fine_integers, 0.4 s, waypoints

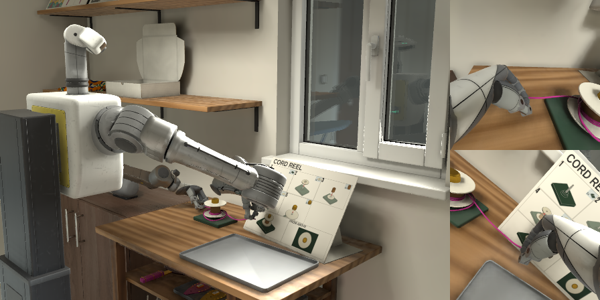R 631 -157 75, 0 0 -100, 100 10 0, 0, tips 19 47 124, 19 58 125, 7 48 68, -12 47 60. L 711 203 16, 8 -67 -74, -99 -13 1, 0, tips 19 -45 122, 20 -56 124, 7 -49 68, -11 -47 60. Base. Camera -669 -1404 673, 67 72 -19, 73 -68 -1
63053,-15732,7527,-21092,-23247,-28,0,1886,4669,12386,1915,5821,12477,728,4838,6790,-1150,4686,6008,71071,20340,1628,19157,-16811,7384,0,1875,-4515,12234,1954,-5598,12422,742,-4858,6801,-1074,-4688,6020,0,0,0

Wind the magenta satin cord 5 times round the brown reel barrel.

63028,-16063,7198,-20413,-22509,-1422,3,2086,6363,11570,2202,4349,11637,724,4792,6835,-1153,4633,6044,68954,20556,2397,20990,-16693,6338,0,2076,-5918,11532,2257,-4171,11575,739,-4867,6807,-1072,-4622,6031,-3,-14,0
